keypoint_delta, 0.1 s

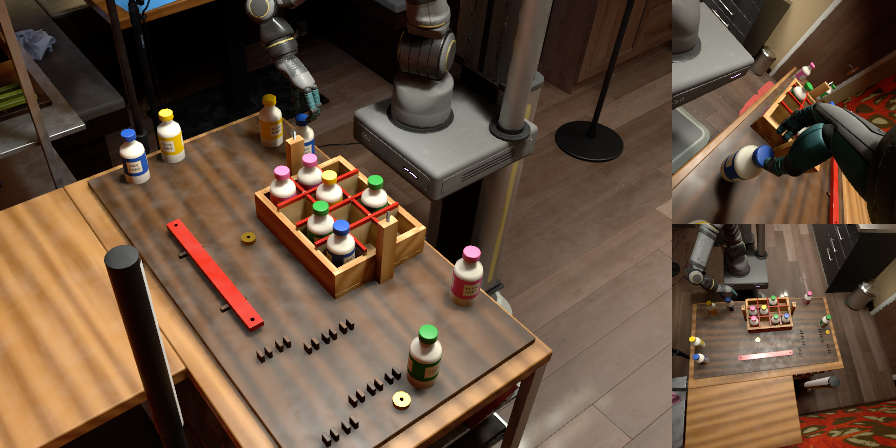R -61 824 1222, 0 100 0, 59 0 -81, 37, tips 12 14 105, 20 64 105, 5 64 106. Base. Camera 977, 0 68 73, 100 0 0

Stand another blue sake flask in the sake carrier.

R495505508501499497496499505t500500500i500501500m500501500 B500500500
